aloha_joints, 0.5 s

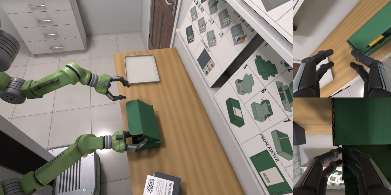R joints -28 -31 35 94 -44 -41 -24, 564 -76 104, 98 -2 -21, 1 100 -1, 0, tips 18 -5 146, 18 7 145, -18 6 145, -18 -6 146. L joints -9 -62 80 100 16 -77 74, 502 159 189, 80 -2 -60, -44 -70 -56, 44, tips 18 30 147, 18 -30 147, -18 -30 147, -18 30 146. Torso joints 630. Base. Camera 489 -375 862, 14 57 -81, 98 -19 4
[-0.149, -1.081, 1.398, 1.745, 0.274, -1.352, 1.292, 0.35, 0.018, 0.030, 0.147, 0.018, -0.030, 0.147, -0.018, -0.030, 0.147, -0.018, 0.030, 0.146, -0.484, -0.539, 0.611, 1.649, -0.768, -0.712, -0.426, 0.00, 0.018, -0.005, 0.146, 0.018, 0.007, 0.145, -0.018, 0.006, 0.145, -0.018, -0.006, 0.146, 0.630, 0.000, 0.000, 0.000]

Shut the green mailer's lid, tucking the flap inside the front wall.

[-0.342, -0.708, 1.686, 1.234, 0.491, -2.008, 1.139, 0.35, 0.018, 0.030, 0.146, 0.018, -0.030, 0.146, -0.018, -0.030, 0.147, -0.018, 0.030, 0.146, -0.483, -0.539, 0.608, 1.650, -0.771, -0.706, -0.422, 0.00, 0.018, 0.022, 0.129, 0.018, -0.030, 0.119, -0.018, -0.029, 0.120, -0.018, 0.026, 0.125, 0.630, 0.000, 0.000, 0.000]
